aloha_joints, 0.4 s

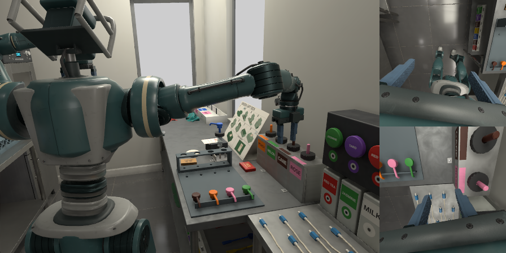R joints 35 106 -50 77 106 -80 -50, 278 -676 263, 0 -1 -100, 42 -91 1, 50. L joints 142 41 -102 112 134 -97 70, 322 144 487, 0 0 -100, 0 -100 0, 110. Torso joints 477. Base. Camera -654 -393 595, 96 9 -28, 8 -100 -5
[2.477, 0.711, -1.781, 1.952, 2.345, -1.697, 1.216, 1.00, 0.613, 1.857, -0.874, 1.352, 1.848, -1.391, -0.875, 0.45, 0.477, 0.000, 0.000, 0.000]

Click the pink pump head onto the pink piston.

[2.478, 0.712, -1.781, 1.952, 2.344, -1.697, 1.216, 1.00, 0.606, 1.913, -1.055, 1.757, 1.791, -1.116, -0.750, 0.45, 0.477, 0.000, 0.000, 0.000]
